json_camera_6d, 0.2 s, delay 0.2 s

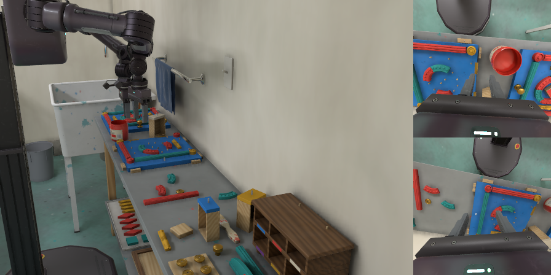R -266 -81 1688, -1 94 34, -60 -28 75, 63. L -374 -110 1973, 0 94 34, -35 -31 88, 33. Base. Camera 719, 0 -94 -34
{"right": {"position": [-0.266, -0.081, 1.688], "rotation": [-0.800, 0.194, -0.568, -0.600, -0.277, 0.751], "gripper": 0.063}, "left": {"position": [-0.374, -0.110, 1.973], "rotation": [-0.935, 0.118, -0.334, -0.355, -0.315, 0.881], "gripper": 0.033}, "base": [0.000, 0.000, 0.000]}

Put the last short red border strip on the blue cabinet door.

{"right": {"position": [-0.267, -0.082, 1.690], "rotation": [-0.799, 0.193, -0.569, -0.601, -0.275, 0.750], "gripper": 0.063}, "left": {"position": [-0.375, -0.110, 1.975], "rotation": [-0.935, 0.119, -0.334, -0.355, -0.314, 0.881], "gripper": 0.033}, "base": [0.000, -0.025, 0.000]}
